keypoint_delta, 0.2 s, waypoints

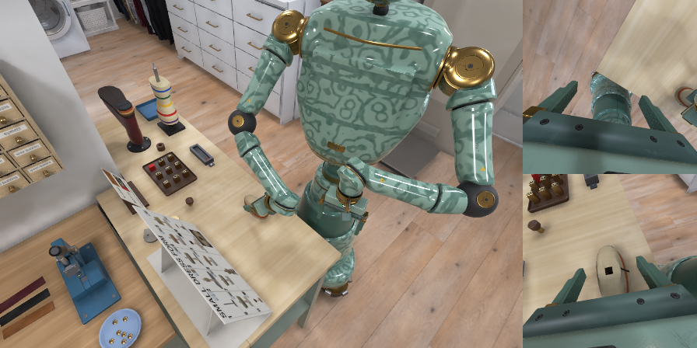R -17 873 663, -44 70 56, 78 0 62, 91. L 237 762 495, -3 100 -6, -87 0 49, 110. Base. Camera 1722, 0 74 68, 100 0 0

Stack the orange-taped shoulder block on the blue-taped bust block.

R499522503500500499499501500 B500500500
